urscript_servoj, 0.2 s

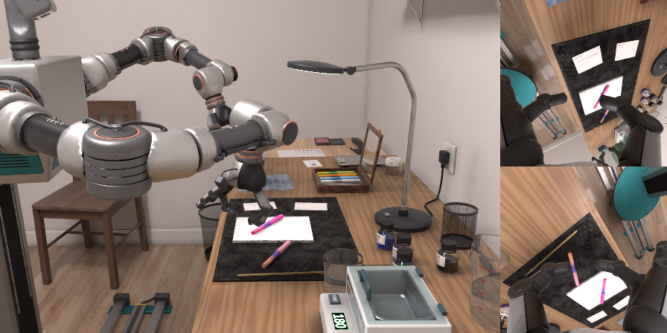R joints 80 45 -82 87 -88 92 79, 549 -234 886, -12 10 -99, -79 60 16, 33, tips 0 -26 129, 23 102 129, 0 25 131, -23 102 129. L joints 117 51 -125 109 -85 52 32, 545 221 928, 29 -20 -94, 87 -35 35, 45, tips 0 32 129, 23 -103 129, 0 -31 131, -23 -101 131. Torso joints 633. Base. Camera 515 -1239 1300, 5 96 -28, 100 -6 -3
servoj([1.3965, 0.7799, -1.4286, 1.5152, -1.5373, 1.6075, 1.3785]) # right
rq_move(188) # right
set_thumb([0.000, -0.026, 0.129]) # right
set_index([0.023, 0.102, 0.129]) # right
set_middle([0.000, 0.025, 0.131]) # right
set_ring([-0.023, 0.102, 0.129]) # right
servoj([2.0390, 0.8826, -2.1880, 1.8995, -1.4921, 0.9096, 0.5631]) # left
rq_move(164) # left
set_thumb([0.000, 0.032, 0.129]) # left
set_index([0.023, -0.103, 0.129]) # left
set_middle([0.000, -0.031, 0.131]) # left
set_ring([-0.023, -0.101, 0.131]) # left
set_torso([0.633])
set_base([0.000, 0.000, 0.0000])

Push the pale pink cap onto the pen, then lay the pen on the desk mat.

servoj([1.3973, 0.7873, -1.4275, 1.5219, -1.5293, 1.6165, 1.3784]) # right
rq_move(187) # right
set_index([0.023, 0.102, 0.130]) # right
rq_move(163) # left
set_thumb([0.000, 0.033, 0.130]) # left
set_ring([-0.023, -0.103, 0.129]) # left
set_base([0.000, 0.000, -0.0004])
